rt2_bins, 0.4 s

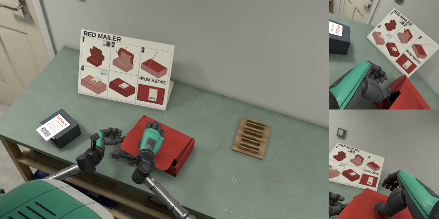R 601 27 149, 58 36 -73, 80 -10 59, 48, tips 17 14 125, 21 76 125, 4 77 125, -12 78 121, -27 80 109. L 597 137 79, 72 -58 -37, -55 -81 19, 23, tips 17 -28 124, 21 -66 125, 4 -66 125, -12 -67 121, -28 -69 109. Base. Camera -111 -311 1280, 59 22 -78, 38 -93 3

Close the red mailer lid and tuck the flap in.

0 132 127 117 129 138 128 154 127 129 127 128 128 128 128 128 128 128 128 128 128 128 128 128 128 127 128 128 128 194 127 129 128 128 128 128 128 128 128 128 128 128 128 128 128 128 128 128
